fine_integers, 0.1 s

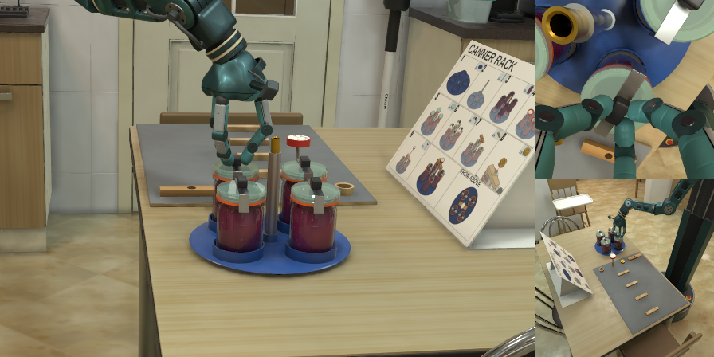R 352 -344 128, 0 0 -100, -97 26 0, 12, tips 0 -20 154, 9 5 153, -10 6 154. Base. Camera -92 -1592 509, 36 88 -30, 93 -36 5
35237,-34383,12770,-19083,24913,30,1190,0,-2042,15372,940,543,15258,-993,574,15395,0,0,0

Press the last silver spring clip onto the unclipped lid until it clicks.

35177,-34339,12857,-18970,24995,49,1234,0,-2143,15372,1040,643,15258,-1093,674,15395,-15,0,0
